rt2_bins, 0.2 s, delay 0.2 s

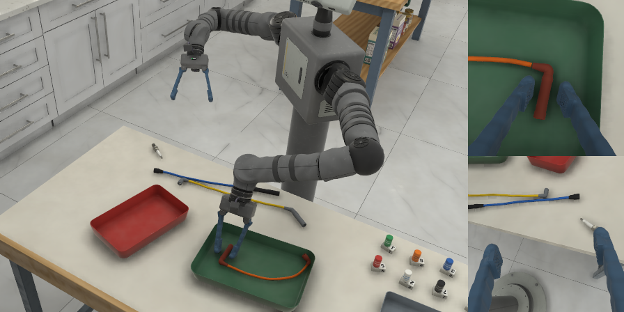R 456 -95 189, 26 70 -67, 92 -39 -5, 124. L 510 505 26, 35 38 -86, 73 -68 0, 32. Camera 873 1451 1167, -29 -74 -61, -95 32 6

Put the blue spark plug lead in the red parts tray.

0 128 128 128 128 128 128 0 127 122 155 128 128 124 188
